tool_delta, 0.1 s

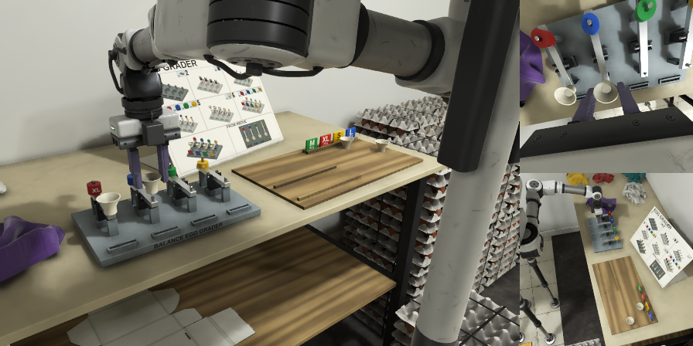R -199 311 702, 0 100 0, 81 0 58, 39. Base. Camera 423, 0 39 92, 100 -1 0

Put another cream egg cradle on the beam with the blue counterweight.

R500500502500500500492
